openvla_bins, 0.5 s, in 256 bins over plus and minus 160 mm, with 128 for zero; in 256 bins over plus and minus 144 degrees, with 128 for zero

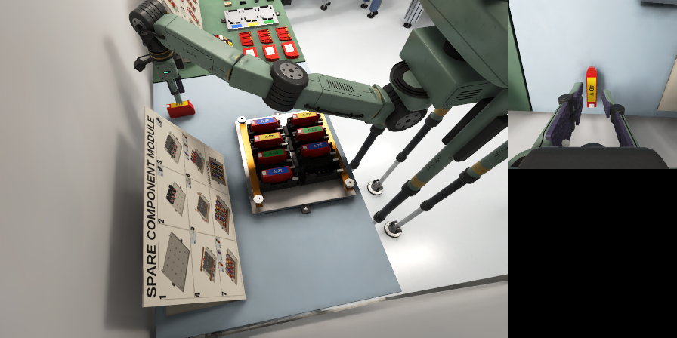R -244 -241 869, 3 49 87, 23 85 -48, 32. Base. Camera 1596, -2 -49 -87

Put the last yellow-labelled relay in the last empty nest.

125 130 136 128 128 128 68 128 128 128
